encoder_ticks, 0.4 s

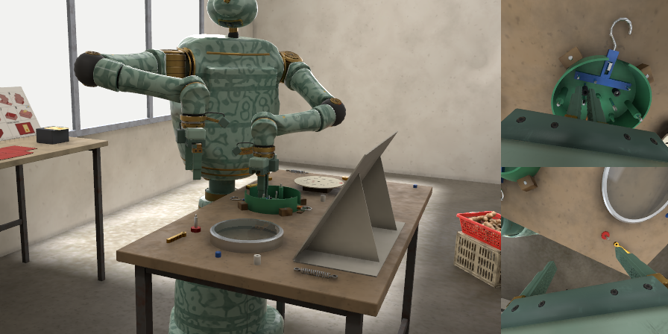R joints 98 73 -104 124 112 -96 9, 375 -331 152, -1 0 -100, 95 -32 -1, 110. L joints 71 0 -95 91 97 -105 -23, 353 -75 44, 0 0 -100, -51 86 0, 11. Torso joints 343. Base. Camera 1604 -1014 458, -80 57 -21, 58 82 2
3158,2884,870,3460,3325,959,2150,110,2852,2047,972,3084,3148,855,1783,11,343,0,0,2048

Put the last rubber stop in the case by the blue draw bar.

3158,2884,870,3461,3325,959,2150,110,2844,2047,973,3075,3142,863,1771,10,343,0,0,2048
